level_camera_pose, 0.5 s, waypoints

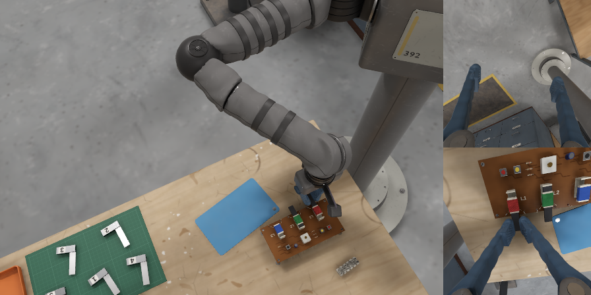R 155 1019 361, 0 100 0, -91 0 -41, 9. L 870 778 216, 0 100 0, -95 0 30, 124. Camera 1925, -6 89 44, 100 7 0
R539755340500600500409500459009 L717695304500600500405500530124

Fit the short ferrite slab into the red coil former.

R538755341500600500409500459019
